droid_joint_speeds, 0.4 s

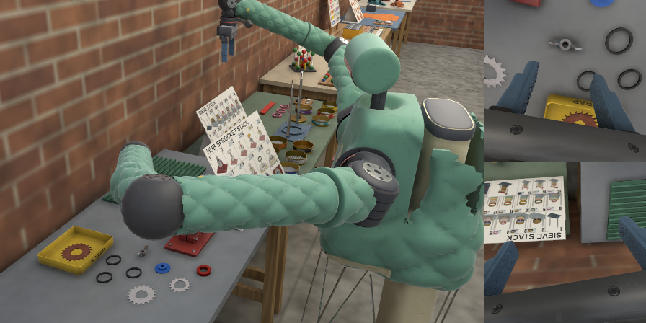R joints 143 78 -116 104 -73 112 -153, 609 -590 1261, 0 0 -100, 0 100 0, 110. L joints 109 45 -114 116 97 -74 57, 692 168 942, 0 0 -100, 17 99 0, 57. Torso joints 617. Base. Camera 188 1299 1738, 16 -88 -44, -98 -20 4

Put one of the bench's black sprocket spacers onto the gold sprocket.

[0.00, 0.00, 0.00, 0.00, 0.00, 0.00, 0.00, 0.00, -0.09, 0.19, -0.09, -0.23, -0.07, 0.05, -0.40, 0.48, -0.002, 0.000, 0.000, 0.000]
